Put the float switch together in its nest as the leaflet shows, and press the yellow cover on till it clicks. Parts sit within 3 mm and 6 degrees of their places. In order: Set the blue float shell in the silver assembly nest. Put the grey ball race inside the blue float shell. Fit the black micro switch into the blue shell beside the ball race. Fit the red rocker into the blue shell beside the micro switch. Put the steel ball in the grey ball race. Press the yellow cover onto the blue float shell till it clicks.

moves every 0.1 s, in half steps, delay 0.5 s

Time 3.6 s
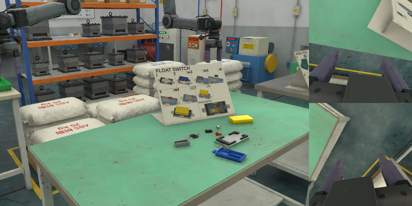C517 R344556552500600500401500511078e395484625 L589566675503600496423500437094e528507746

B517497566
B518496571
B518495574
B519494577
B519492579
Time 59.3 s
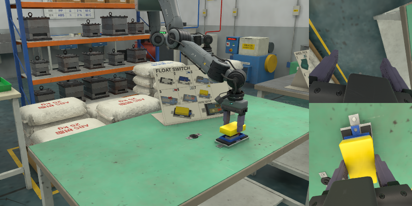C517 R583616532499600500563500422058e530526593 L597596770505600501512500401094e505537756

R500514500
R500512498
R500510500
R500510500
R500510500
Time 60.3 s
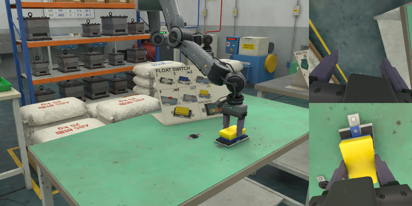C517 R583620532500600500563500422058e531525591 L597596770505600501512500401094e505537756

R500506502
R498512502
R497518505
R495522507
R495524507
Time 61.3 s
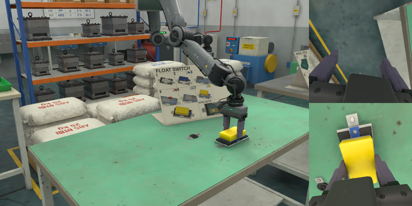C517 R583621532500600500563500422058e532524591 L597596769505600500512500401094e505537756

R498506502
R498500502
hold
hold
hold
R500500500500500500520
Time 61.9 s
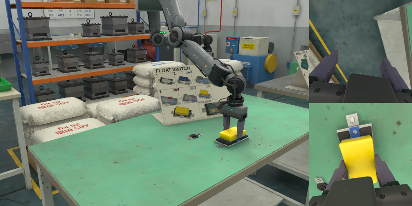C517 R583621532500600500563500422058e532524591 L597596769505600501512500401094e505537756

hold
hold
hold
hold
hold
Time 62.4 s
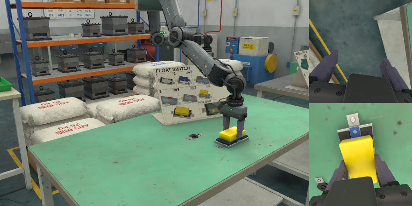C517 R583621532500600500563500422058e532524591 L597596770505600501512500401094e505537756

hold
R500486500
R502464500
R500448500
R498436500
R500438500
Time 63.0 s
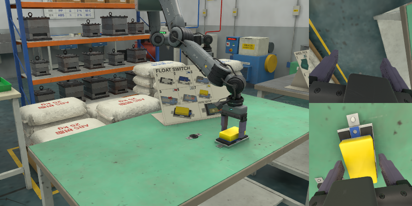C517 R583621532500600500563500422078e532524591 L597596770505600501512500401094e505537756

R500444500
R500454500
R500464500
R500480500
hold
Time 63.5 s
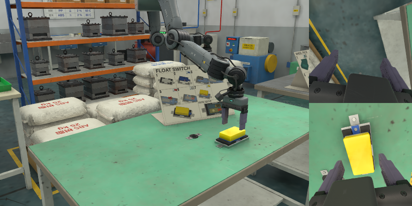C517 R583610532500600500563500422078e528527595 L597596770505600501512500401094e505537756

hold
R500500500
hold
hold
hold
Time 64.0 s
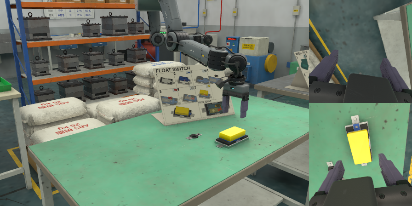C517 R583599532500600500563500422078e529529598 L597596770505600501512500401094e505537756

hold
hold
hold
hold
hold
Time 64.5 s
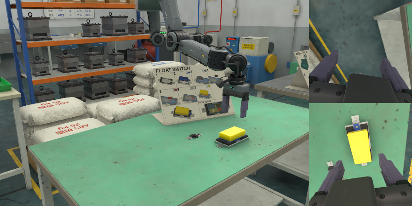C517 R583599532500600500563500422078e529529598 L597596770505600501512500401094e505537756

hold
hold
hold
hold
hold
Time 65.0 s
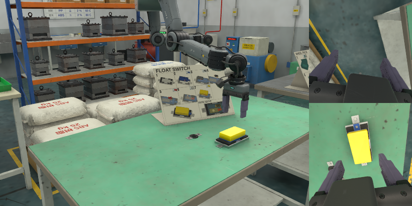C517 R583599532500600500563500422078e529529598 L597596770505600501512500401094e505537756

done
